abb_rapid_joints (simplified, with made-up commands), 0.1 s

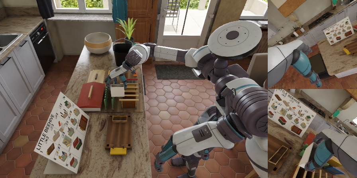R joints 92 47 -61 118 53 -98 66, 688 -167 1188, 0 0 -100, 99 -13 0, 91, tips 21 0 153, 30 111 154, 6 112 154. L joints 118 80 -50 101 88 -105 20, 526 543 1493, 0 0 -100, -100 0 0, 119, tips 21 14 152, 30 -130 154, 6 -130 154. Torso joints 520. Base. Camera 712 767 1986, -12 -74 -66, -99 14 2
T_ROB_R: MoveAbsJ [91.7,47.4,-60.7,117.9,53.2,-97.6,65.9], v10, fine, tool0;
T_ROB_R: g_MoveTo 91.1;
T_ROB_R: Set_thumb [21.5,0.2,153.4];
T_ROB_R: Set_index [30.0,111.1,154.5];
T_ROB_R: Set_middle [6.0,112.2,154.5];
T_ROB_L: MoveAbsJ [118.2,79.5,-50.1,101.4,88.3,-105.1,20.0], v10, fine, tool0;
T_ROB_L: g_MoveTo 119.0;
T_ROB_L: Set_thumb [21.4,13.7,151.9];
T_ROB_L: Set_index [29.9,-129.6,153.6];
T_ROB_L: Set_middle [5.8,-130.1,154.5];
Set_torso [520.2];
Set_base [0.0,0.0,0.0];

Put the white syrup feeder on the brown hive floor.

T_ROB_R: MoveAbsJ [92.6,41.2,-62.7,116.9,51.2,-100.4,69.7], v400, fine, tool0;
T_ROB_R: g_MoveTo 76.3;
T_ROB_R: Set_thumb [21.5,14.4,154.4];
T_ROB_R: Set_index [29.8,100.6,154.7];
T_ROB_R: Set_middle [6.0,108.2,154.3];
T_ROB_L: MoveAbsJ [118.1,79.6,-50.2,101.5,88.4,-105.0,20.0], v10, fine, tool0;
